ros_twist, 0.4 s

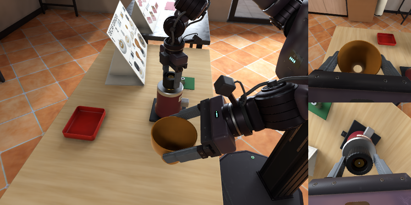R 524 -129 170, 0 0 -100, -33 94 0, 68. L 604 230 284, 79 -25 -56, -29 -96 0, 94. Base. Camera 693 513 641, -12 -74 -67, -99 15 2

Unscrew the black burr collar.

right_twist: {linear: {x: -0.001, y: -0.001, z: 0.000}, angular: {x: -0.01, y: 0.00, z: 0.05}}
right_gripper: {position: 0.028}
left_twist: {linear: {x: 0.000, y: 0.000, z: 0.000}, angular: {x: 0.00, y: 0.00, z: 0.00}}
left_gripper: {position: 0.088}
cmd_vel: {linear: {x: 0.000, y: 0.000}, angular: {z: 0.000}}
